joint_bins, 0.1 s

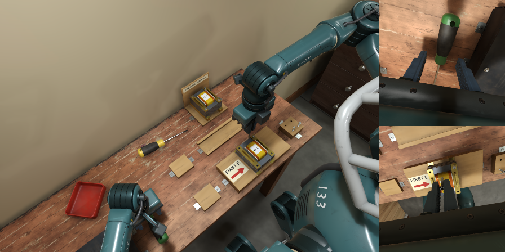R joints 111 24 -97 110 -71 86 -95, 372 -41 163, -1 -1 -100, -1 -100 1, 8. L joints 91 77 -95 117 -90 87 -141, 380 346 59, -1 -1 -100, 1 100 -1, 54. Torso joints 291. Base. Camera 143 298 787, 47 -28 -84, -61 -78 -9

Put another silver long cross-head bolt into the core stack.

126 123 126 126 125 125 130 0 128 128 128 128 128 128 128 126 128 128 128 128
